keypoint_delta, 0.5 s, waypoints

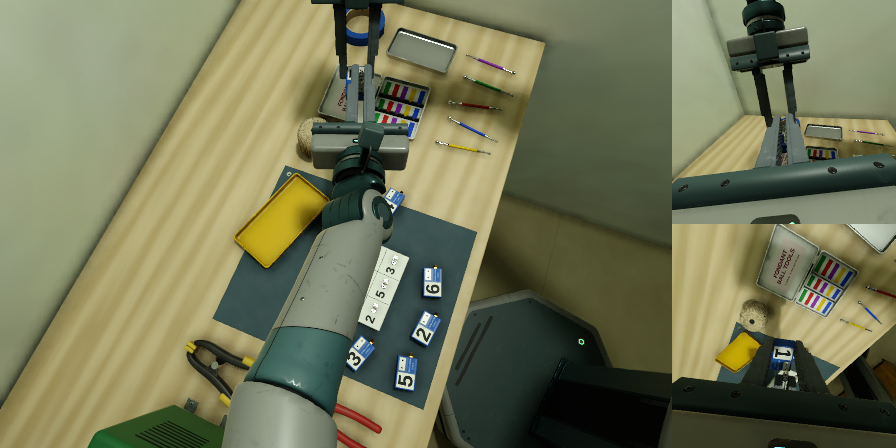R 9 525 437, -1 97 -26, 100 0 -5, 34. L 15 488 393, 4 19 98, 100 0 -4, 8. Camera 732, -5 95 30, 100 5 0

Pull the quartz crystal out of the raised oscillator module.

R527539439547501484518501529 L494515414492500500507500499
